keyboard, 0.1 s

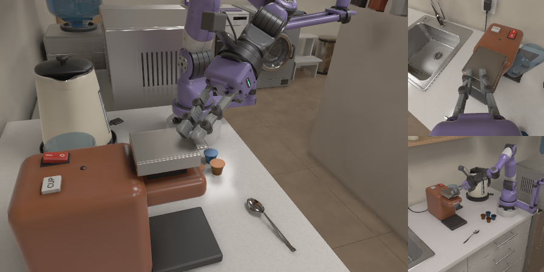R -7 212 368, -53 58 -62, -76 1 65, 13. Camera 439, 2 52 86, 100 -4 0

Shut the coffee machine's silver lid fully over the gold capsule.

> d1 r2
